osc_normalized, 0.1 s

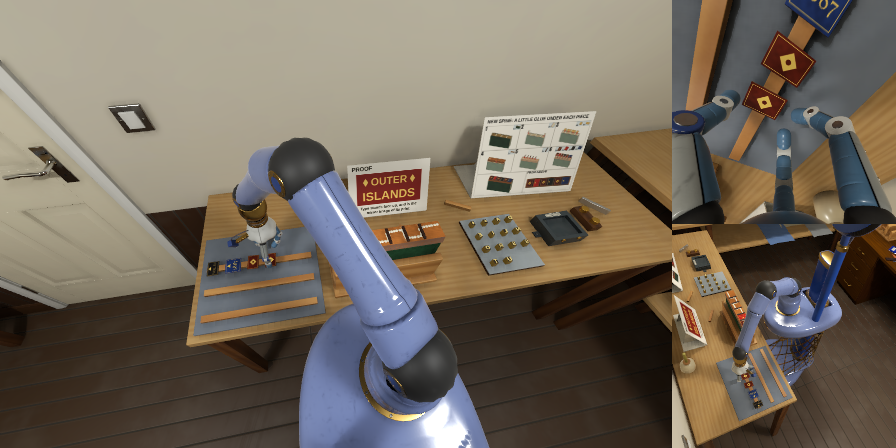R 492 278 850, 0 0 -100, 100 -1 0, 49, tips 0 -62 147, 16 9 147, -16 9 147. Base. Head -10 54. Camera 12 138 1596, 58 -10 -81, -18 -98 0

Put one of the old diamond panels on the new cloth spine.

[0.000, 0.000, 0.000, 0.000, 0.000, 0.000, 0.39, 0.000, 0.000, 0.000, 0.000, 0.000, 0.000, 0.000, 0.000, 0.000, 0.000, 0.000, 0.000, 0.000, 0.000]
